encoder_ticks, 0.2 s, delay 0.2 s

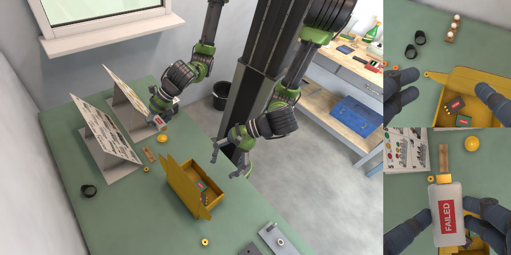R joints -27 21 102 -28 -91 -158, 577 -52 1171, -2 -17 -99, -99 13 0, 29, tips 0 -23 145, 12 23 146, -12 23 146. L joints 17 3 124 48 -95 80, 567 265 1204, 64 4 -77, 7 -100 1, 60, tips 0 39 145, 12 -38 146, -12 -38 146. Torso joints 832. Base. Camera 938 407 1829, -50 -40 -76, -69 72 8
1745,2290,3203,1728,1010,251,29,0,-23,145,12,23,146,-12,23,146,2243,2078,3460,2595,970,2961,60,0,39,145,12,-38,146,-12,-38,146,832,0,0,2048

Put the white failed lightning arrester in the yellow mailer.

1746,2291,3201,1728,1011,250,14,0,-8,141,12,12,143,-12,9,141,2243,2079,3458,2595,970,2961,60,0,39,145,12,-38,146,-12,-38,146,832,-30,108,2009
